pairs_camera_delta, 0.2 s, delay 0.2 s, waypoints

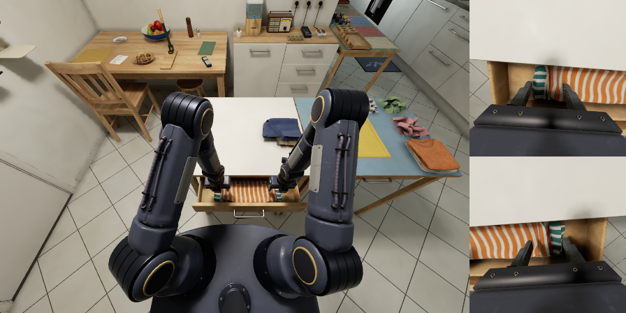R 209 161 850, -4 48 88, 100 2 4, 62. L -72 161 851, 5 48 88, 100 -2 -4, 64. Base. Head 0 56. Camera 1571, 0 -56 -83

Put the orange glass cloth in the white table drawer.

R: position x=+0 y=-11 z=-19 rotation rx=-0.4 ry=+0.3 rz=-0.2 | L: position x=+0 y=-10 z=-20 rotation rx=-0.9 ry=-0.4 rz=+0.3 | base forward=+1 left=-1 turn_left=+0.0
